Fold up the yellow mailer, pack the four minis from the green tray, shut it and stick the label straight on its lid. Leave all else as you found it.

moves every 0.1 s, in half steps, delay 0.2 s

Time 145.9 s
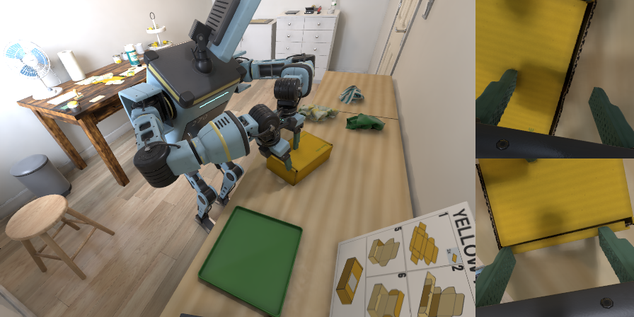C541 R527630394528593523563501422088e441592355 L536631417505600495437507577076e566583490

L495514508
hold
hold
hold
R498514500 L508482503500500504500
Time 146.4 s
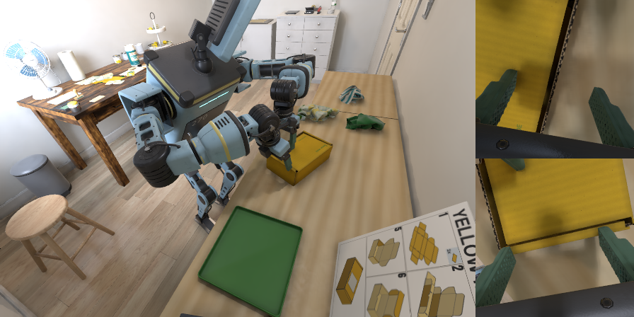C541 R527630394528593523563501422088e441592355 L535633419505600494437508577077e567584491

R496490500 L519458508493498505500
R486466498488502499500 L544452517477496508500
R468446495481506492500 L565462529463494510500
R451446489473508485500 L576468537454494513500
R439456483468510482500 L579468535454494513500e525530636
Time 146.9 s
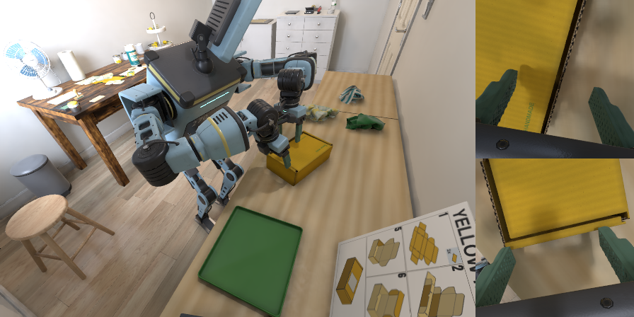C541 R524624393530594516561494421088e439588354 L543624422500598479434516574076e572585505

R436464481466512484500 L579468533455492511500e512530628
R439468483468512484500 L573468532459492512500e502528615
R453474489475510487500 L559474527467496508500
R467482492483506492500 L540482518475498505500
R483492494 L521494508487498505500
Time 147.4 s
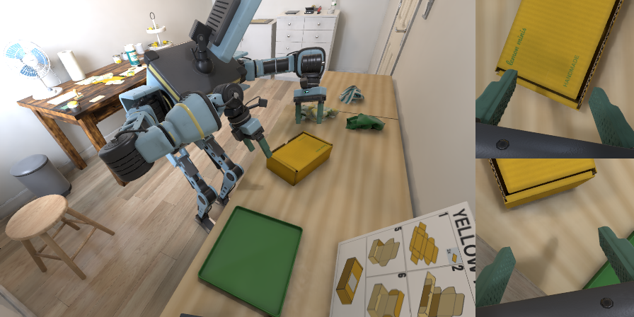C541 R508614390544589486550463422088e424580351 L563616431493582443428535560076e575592536

hold
R500500498500500500500
hold
hold
hold
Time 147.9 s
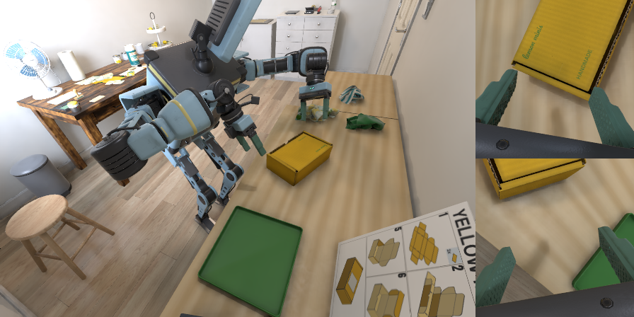C541 R506613389545587482548459423088e423579351 L565615432491578438427537557076e574594540

L498500502
L496500502
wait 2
L500500500
hold
B499499501
B497495503
B495489507
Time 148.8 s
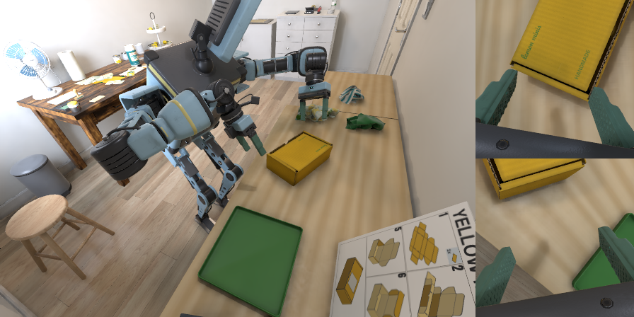C541 R506613389545587482548459423088e423579351 L565615432491578438427537557076e574593541

R498500500 B492483511
B489477514
B486472517
B485469520
B484466522
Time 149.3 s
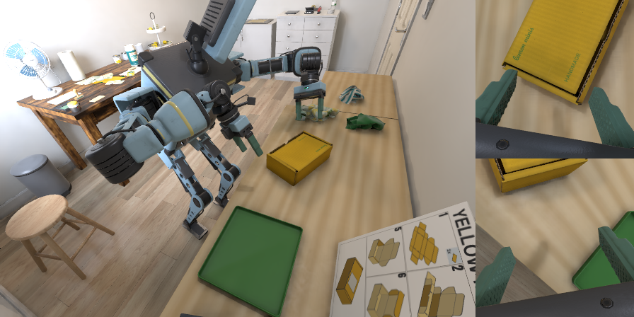C541 R502613388546587484551459425088e419579346 L559615434494578438424537554076e562593542

B483464522
B483464522
B483465522
B484467521
B486470519
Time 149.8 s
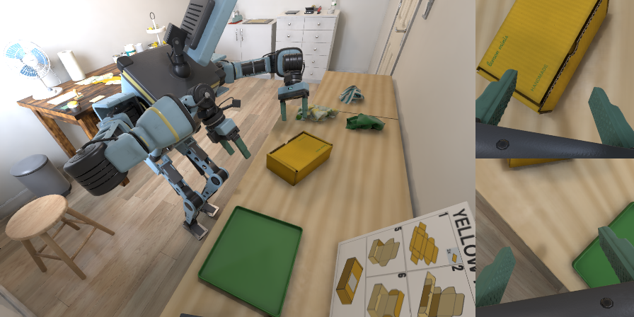C541 R491613385547587487557459429088e412579337 L544614435499578438420537548076e538593544

B488474517
B490478514
B492484511
B495490507
hold
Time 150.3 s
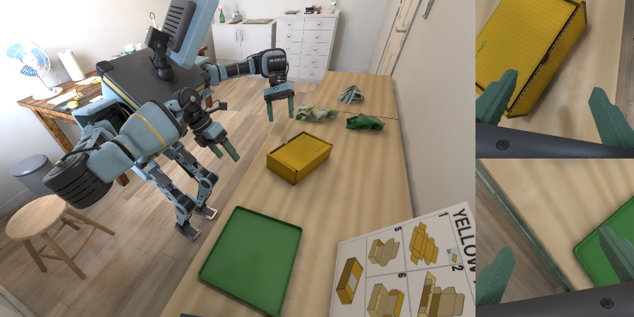C541 R483613382548587490562459433088e408579330 L533614436503578438417537543076e522593544

hold
hold
hold
hold
R496494479487500491460
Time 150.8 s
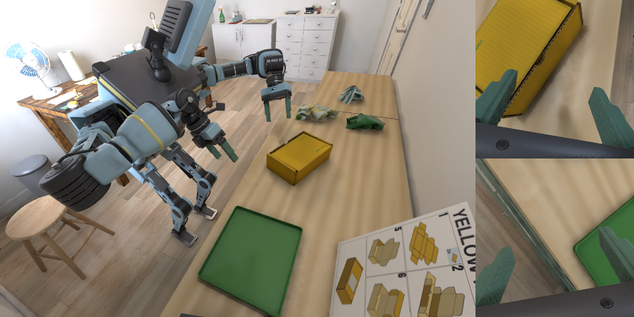C541 R483613382548587491562459433088e408579329 L532615436503578438417537542076e521593544

R495488457474502481460
R495482437463502472460
R500478424456502465460
R518476411452504463473
R534476405450504462500
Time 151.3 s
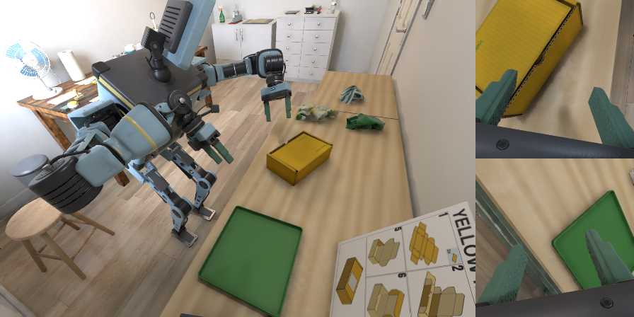C541 R482610372561575473553437444048e400580327 L532615436503578438417537542076e521593544

R535476403450504462500e463524488
R521478402452502465500e449526486
R497480399459498467500e417534487 Le500504500
R473484396467494472500
R445488397480486482500
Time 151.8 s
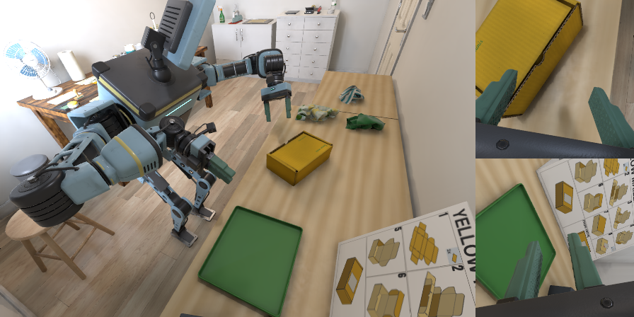C541 R489604347579533448524406478029e386587323 L532615436503578438417537542076e521594544

R422498405491480491500
R410500426497476494500
R410502444497476494500
R427506436496476496500
R447508418496476496500e421512544
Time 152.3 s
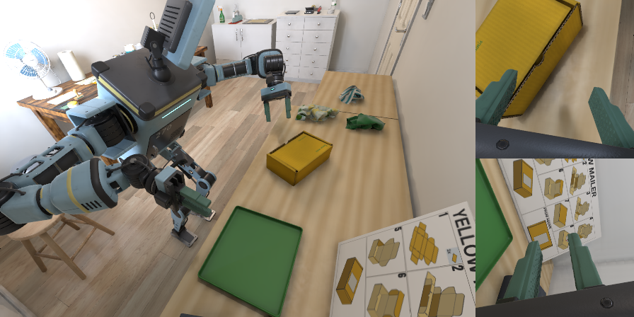C541 R471602323589515457513401493029e344594330 L532615436503578438417537542076e521594544

R467506430498482496500e459508526
R480504458500488498500e483502512
R489502475500492500500
R490504477500494500500
R491506475500494500500
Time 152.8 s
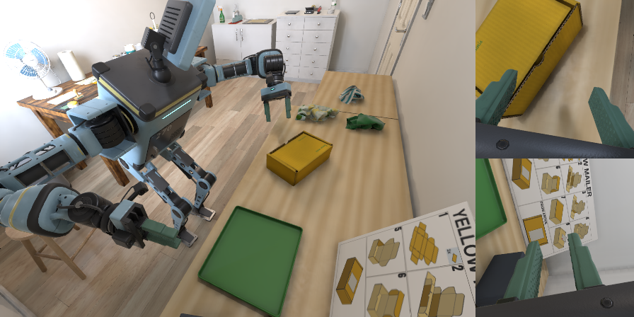C541 R460603308595511472510401497029e332596337 L532614436503578438417537542076e521594544

R489506475500494500500
R489504475502494500500
R489502475500494498500
R487504470500494498500
R485504468500494500500
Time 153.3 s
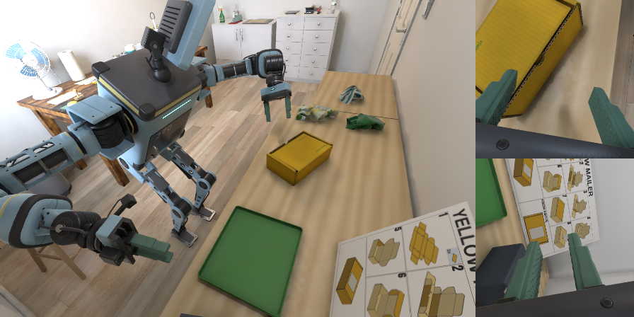C541 R457604301597510477510401497029e332591337 L532615436503578438417537542076e521594544

R485508468500492500500
R485508468500492500500
R483508468500492500500
R482508464500492500500
R472512441500486500500
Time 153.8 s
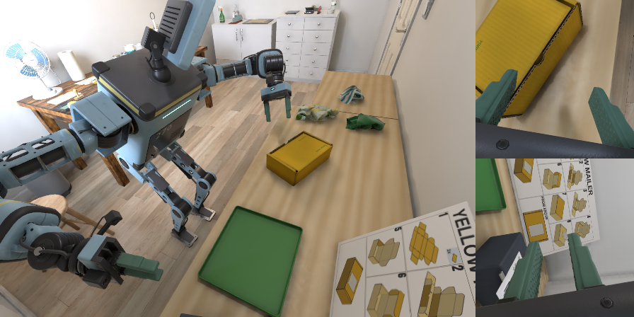C541 R454605293598509484509400498029e333585336 L532615436503578438417537542076e521594544

R463518417500480498500
R459524413500478498500
R464528424500478498500
R472536445502480498500
R485546470502484496500
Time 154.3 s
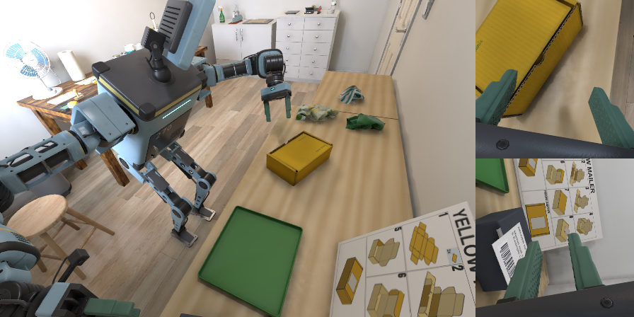C541 R445609274600508500508400500029e342595331 L532615436503578438417537542076e521594544

R495540489500488496500
R500520498
hold
hold
hold
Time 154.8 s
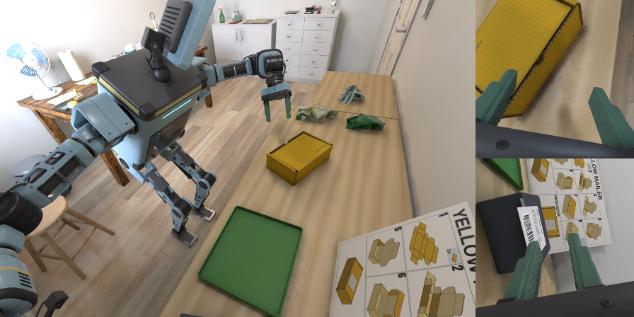C541 R442618268599506511506400500029e350604328 L532615436503578438417537542076e521594544

R504524500
R510548503
R518550504
R524536503e521518494
R530522503e523514492
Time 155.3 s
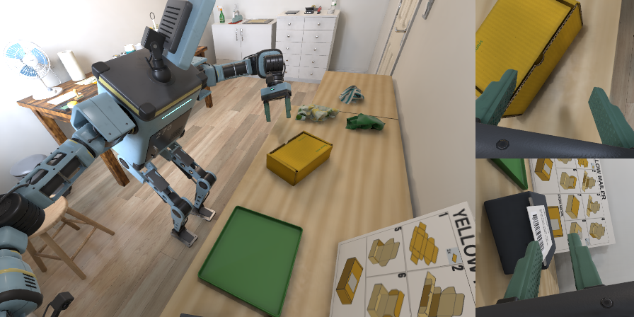C541 R444624269599506511506400501029e352608328 L532615436503578438417537542076e521594544

R534510504e521510494
R534506504500500500500
R530504503
R518502502
R506500501
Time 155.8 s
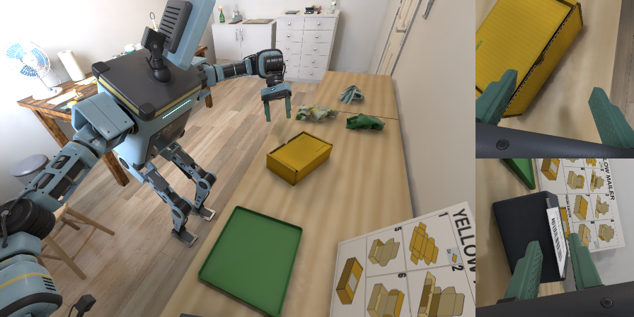C541 R452628270599505511505400500029e357611327 L532615436503578438417537542076e521594544

hold
R500500500
R500500500500500500497
hold
R500500500500500500497
R500500500500500500497
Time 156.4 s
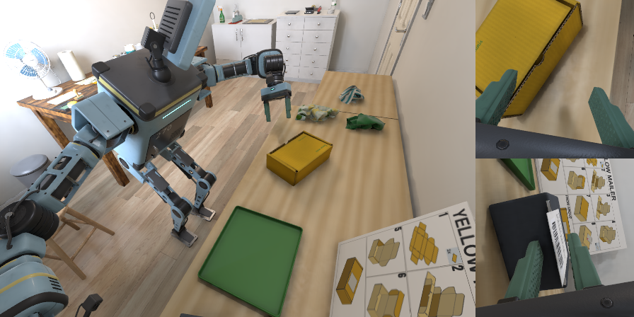C541 R454628270599505511505400501026e358611327 L532615436503578438417537542076e521594544

hold
R500500500500500500497
hold
R500500500500500500497
hold
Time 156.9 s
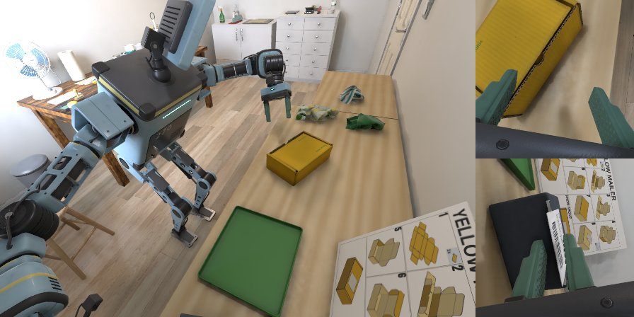C541 R454628270599505511505400501020e358611327 L532615436503578438417537542076e521594544

R500500500500500500497
hold
R500500500500500500497
hold
R500500500500500500497
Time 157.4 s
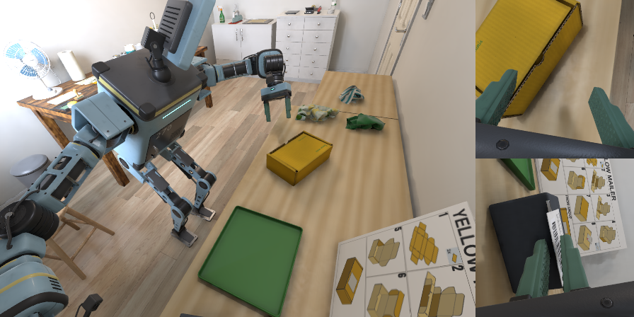C541 R454628270599505511505400501011e358611327 L532615436503578438417537542076e521594544

hold
R500500500500500500497
hold
hold
hold
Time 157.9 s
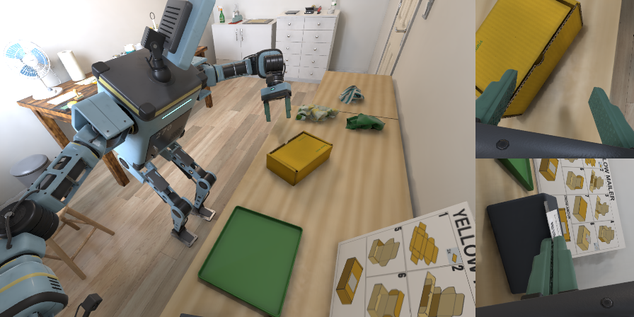C541 R454628270599505511505400500000e358611327 L532615436503578438417537542076e521594544

hold
hold
hold
hold
hold
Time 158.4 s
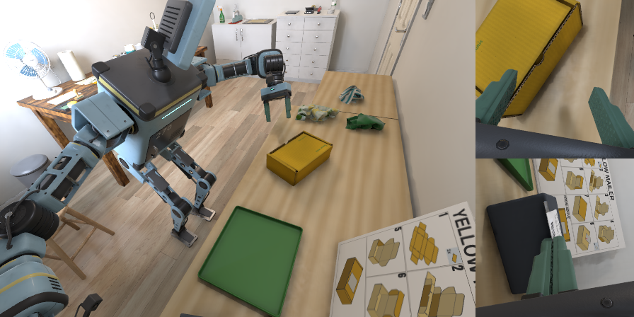C541 R454628270599504511504400500000e358611327 L532615436503578438417537542076e521594544

R500506500
hold
hold
hold
R496496500 L526500485498512498460
R492488499 L554502468495526493460
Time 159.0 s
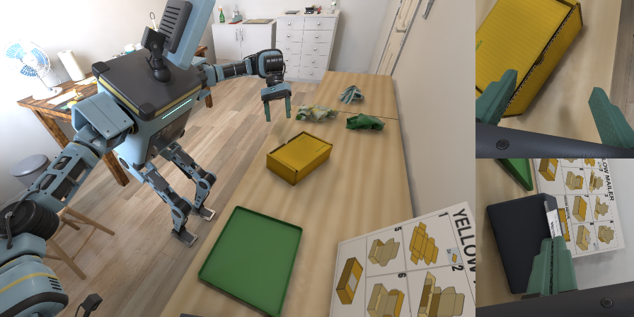C541 R454628270599504511504400500000e358611327 L532615436503578438417537542076e521594544

R490476499 L569504459493534491460e516508449
R490470499 L573500458491538491460e517504439
R486458496 L575500456491538489460
R486450498 L575502456491538489469
R491448505 L571502459493534491500
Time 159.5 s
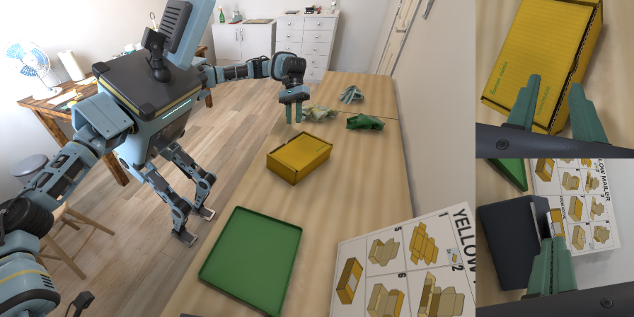C541 R451621269599505511505400500000e355608327 L549615426489574434436545562016e525596530

R496456514500502500500 L564502463493530491500
R511464529500506498500 L556500466493528491500
R532478556500508500500 L549500471495524491500
R552492578500510500500 L536500480497518494500
R559498587500512500500 L519500490
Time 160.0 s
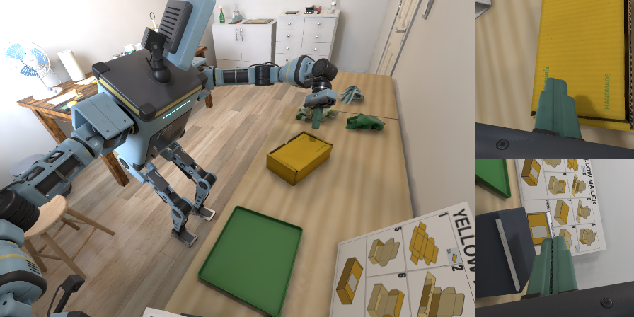C541 R453611276600505508505400500000e347600329 L566615416475571434459554574000e525595504

R559500589502514500500 L506500499
R559498589502514500500
R550500576502512502500
R533502550
R519500528500504500500
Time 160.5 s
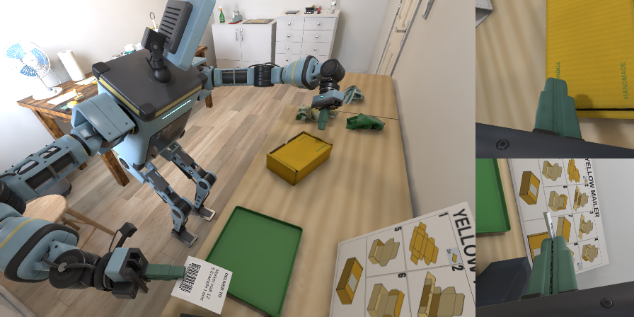C541 R468611299600506496506400498000e343596330 L568615415474571435462555575000e525593499

R514500522
R514500522500502500500
R514500522500502500500
R516500522500504500500
R516500522500504500500
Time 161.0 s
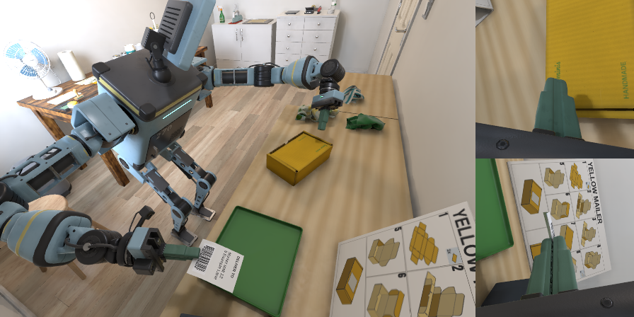C541 R473611306600507493506400498000e344598330 L568615415474571435462555575000e525593499

R517502526e508530501
R519504530500504500500e508560503
R520504534502506500500e515580506
R524502537502506502500
R524500535500506500500
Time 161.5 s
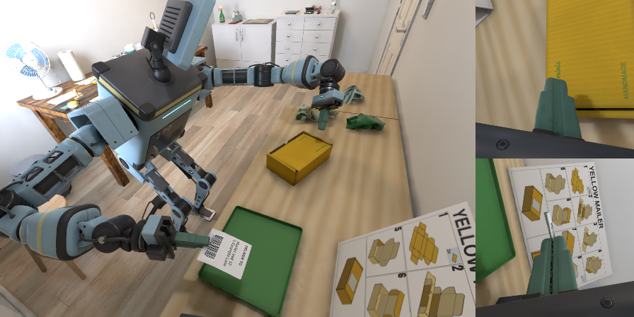C541 R477611313599507489507400497000e347609330 L568615415474571435462555575000e525593499

R529498543500508500500
R545502567502510500500
R557498585502512500500
R562500591502512502500
R560500591502514502500
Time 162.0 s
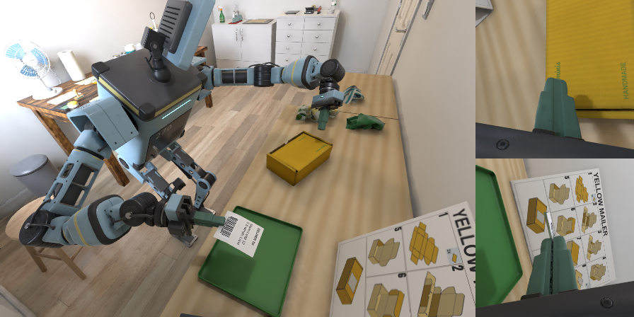C541 R487611329598508481507400496000e362635335 L568615415474571435462555575000e525593499

R560500591502514502500
R560500591502512504500
R560500591500512504500e622546562
R558500591500514504500
R558500591502514502500
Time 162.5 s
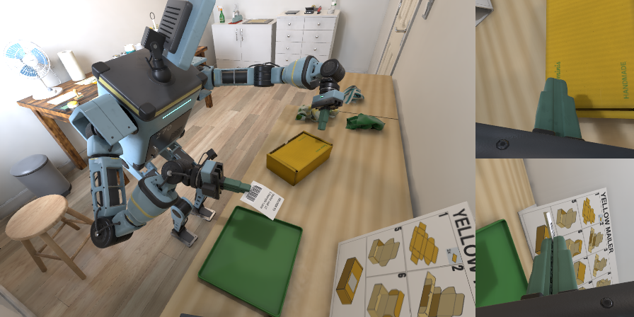C541 R503611352595511470509401494000e394653348 L568615415474571435462555575000e525593499

R558500591502512502500
R558502591502512504500
R558500591502512504500
R558498591502514502500
R558498591500514502500
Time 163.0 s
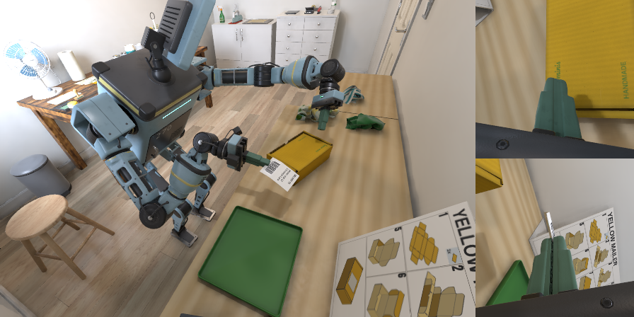C541 R519611376590514459511401490000e422656369 L568615415474571435462555575000e525593499

R557500591500512502500
R557500591502512502500
R557500591502512502500
R553504586502512502500
R548512576500510502500e544456557
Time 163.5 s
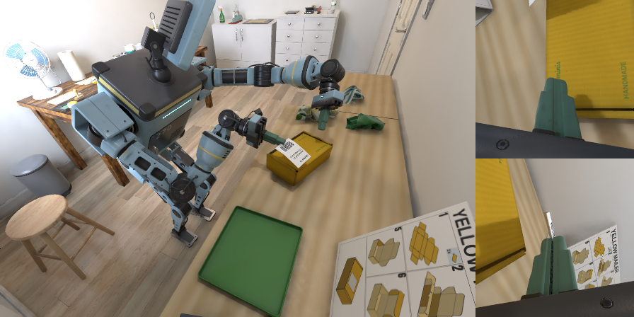C541 R535612401584517448512402488000e440649392 L568615415474571435462555575000e525593499

R536522558500508502500e535458526
R521536530e518474498
R509546511e502496486
R502548502e491510487
R500540500
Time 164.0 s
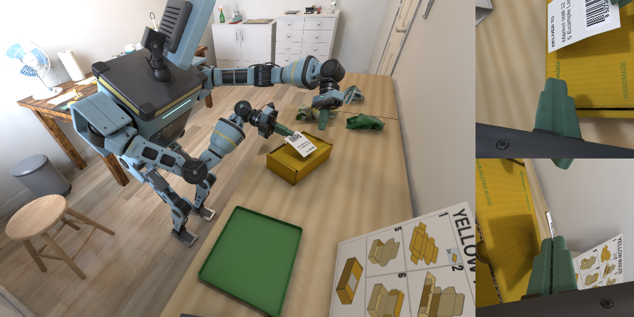C541 R543619413580518443513402487000e447642398 L568615415474571435462555575000e524593499

R500522500
hold
hold
hold
hold
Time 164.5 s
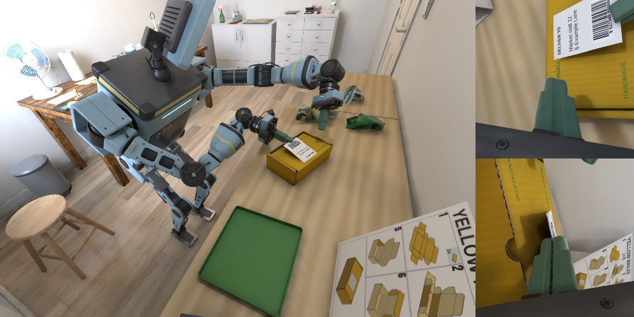C541 R543624413580518443513402486000e446644398 L568615415474571435462555575000e524593499

hold
L502500500
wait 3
L482506482
L466512464
L457516453
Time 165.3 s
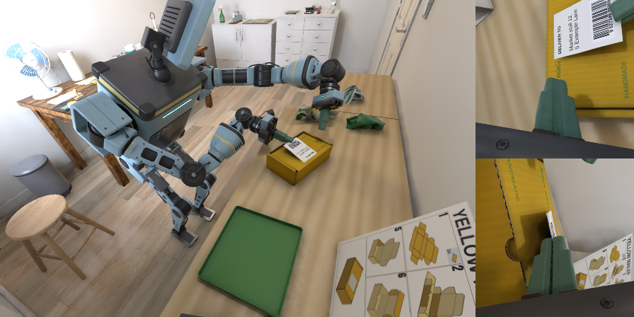C541 R543624414580518443513402486000e446644398 L567616414474571435462555575000e524594499

L455516451e498514496
L453518451e499510494
L455520453e497512490
L464530464e497520494
L478540478e498524496
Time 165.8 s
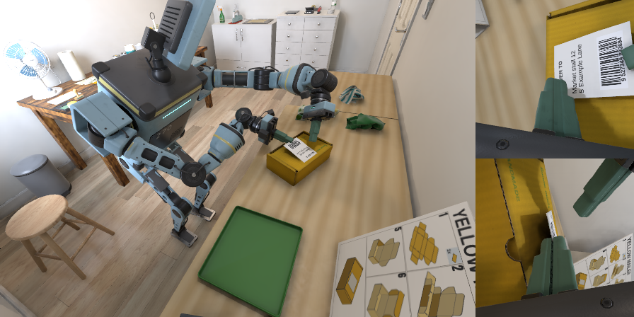C541 R543624413580518443513402486000e446644398 L555620401474571435462555575000e524598497

L493538489e498520498
L498528496e498514502
L500522500
L500520502
hold
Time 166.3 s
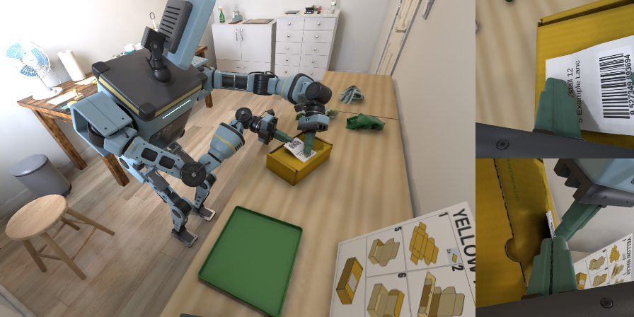C541 R543624413580519443513402486000e446644398 L552629398474571435462555575000e524602497

hold
hold
R500500500500502500510
hold
hold
R500500500
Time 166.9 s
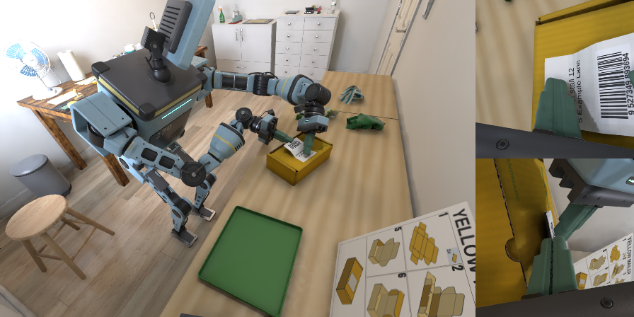C541 R543624413580519443513402486010e446644398 L552629398474570434462556574000e524603497

hold
hold
R494498503
R483496512
R472496521500498500500
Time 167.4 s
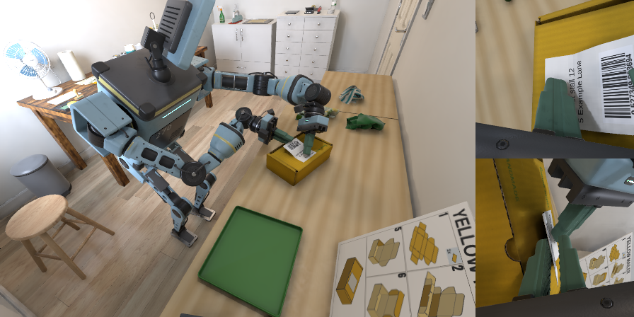C541 R543624414580519443513402486010e446644398 L552629398474570434462556574000e524603497

R469496527502496502500
R468508533506488505500
R467524541511476511500
R474542533514468516500
R490550517514464518500e470528463
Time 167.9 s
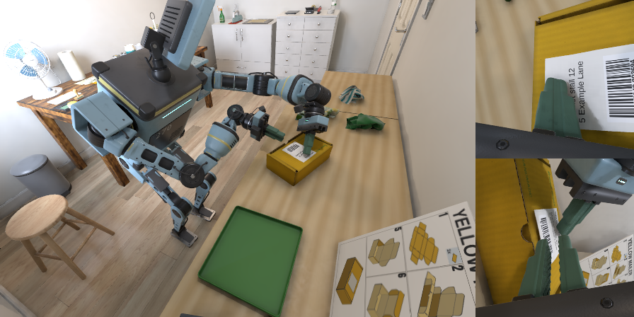C541 R534625422584524452518403484010e442649399 L552629398474570434462556574000e524603497

R502546500511468513500e475518457
R509532491505480507500
R509518491502490502500
hold
hold
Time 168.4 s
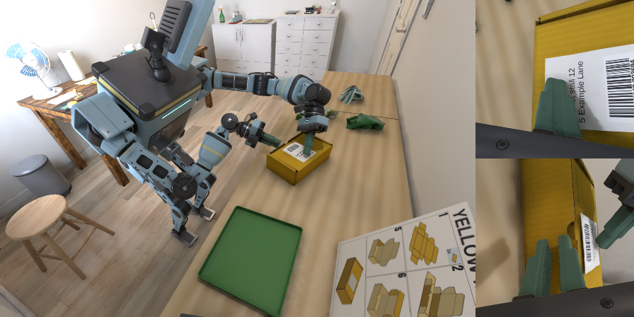C541 R533635423590535474531407482010e436654391 L552629398474570434462556574000e524603497

hold
hold
R502502498
R504502498
hold
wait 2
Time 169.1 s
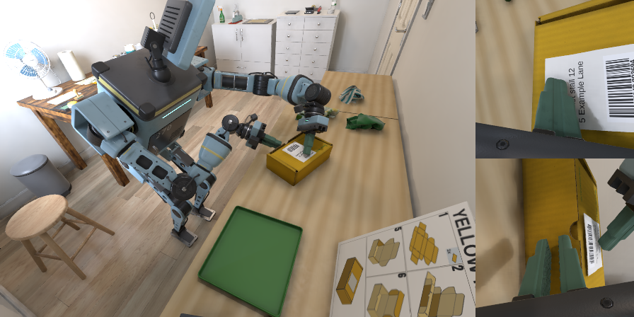C541 R534635423590535474531407483010e436654390 L552629398474570434462556574000e524603497

R504502496 L493512509
R507502491 L486512519
R509500489 L483512524
R509500487 L481514526
L479516526
L479516526
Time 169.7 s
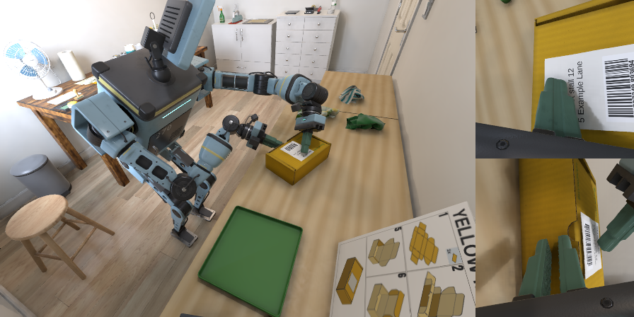C541 R534635422590535475531407483010e436653390 L549629401475570433462557573000e525604504

L479516528
L477516528
L477516528
L477516528e501502532
L479516528e501500530
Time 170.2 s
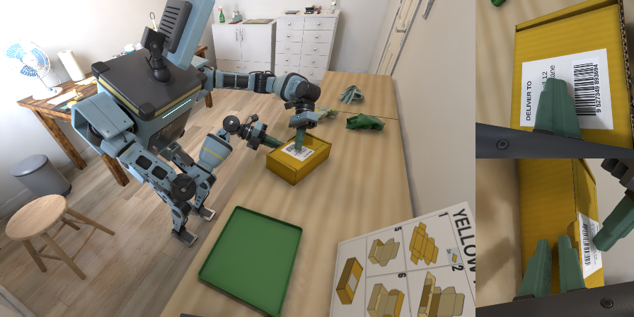C541 R535635421590535475531407483010e436653389 L545629406475570433462557573000e525606512

L479516528e499502528
L479516528e499502526
L479518526
L484516518
hold
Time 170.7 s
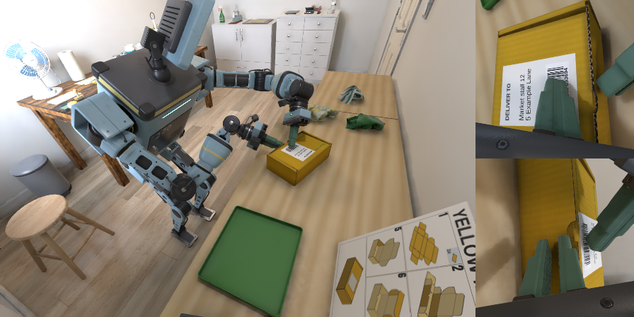C541 R535635421590535475531407483010e436653389 L540629412475570433462557573000e525606520

hold
hold
R497496506502500502500 L503486510504500500500
R488490517504500504500 L514460520502496500500
R479484530504498504500 L540446539496486496500
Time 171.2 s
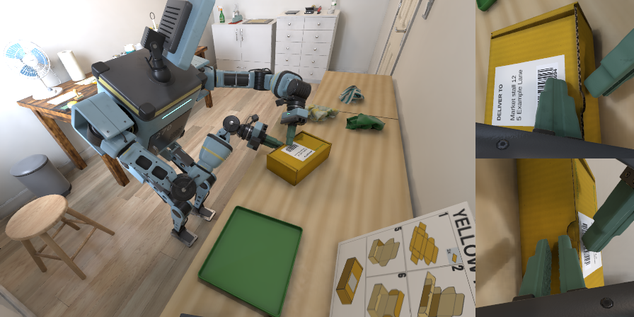C541 R535635421590535475532407482010e436653390 L539629414475571434462556574000e525606521

R474484533503498506500 L558456555495480491500
R479488528503498506500 L559468553495480491500
R484492520504498504500 L544478539494484495500e494488540
R491496509 L524488521
hold
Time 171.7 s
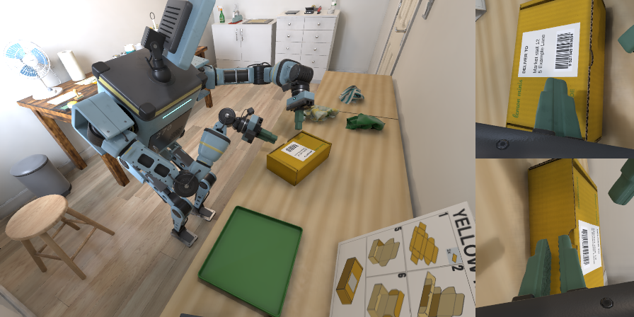C541 R529631428589540478536409480010e438653394 L552618425489569428455561565000e524602532

hold
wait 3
R500500502
hold
hold
hold
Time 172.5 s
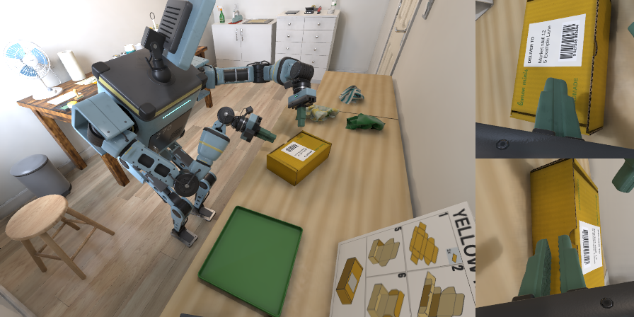C541 R529631429589541478536409480010e438653394 L553618426490568428454561564000e524601532

R479476492507498513540 L512486521504496500540
R456452483514496524540 L523472547508492503540
R440434477517494530540 L531458568510488505540
R436432477518494534540e539452494 L532458572511488507540
R448442480515494528530e542438468 L528464557509490507535
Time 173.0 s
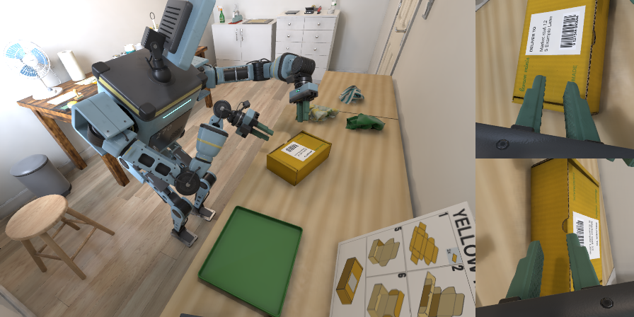C541 R521623426583554484549417474040e441649395 L557613435492571430450558565035e523598536

R463456486512496519500e537416418 L520476540506494505500
R475472487507498513500e527410398 L513486526504496502500
R487486489503500508500e513442435
Re502482480 L500498502
R500500500
